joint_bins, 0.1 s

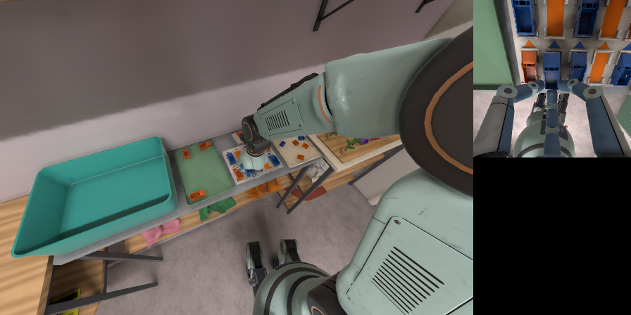R joints -20 7 123 -6 38 123, 345 133 51, 2 1 -100, -16 -99 -2, 14, tips 0 -22 146, 17 10 146, -3 2 146. Torso joints 174. Camera 50 206 592, 56 -3 -83, -6 -100 0

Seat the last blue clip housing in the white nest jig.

129 128 129 128 127 127 0 128 128 127 128 128 128 128 128 128 128
